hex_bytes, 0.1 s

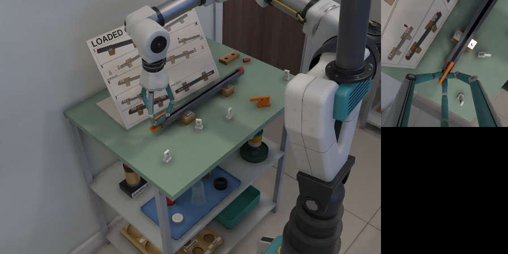R -136 801 944, -5 100 5, 73 7 -68, 2, tips 0 -11 199, 4 4 199, -5 4 199. Camera 864, -3 66 75, 100 4 0

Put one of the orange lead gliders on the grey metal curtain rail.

8C38037FA800800800F75800800800800800800800800800
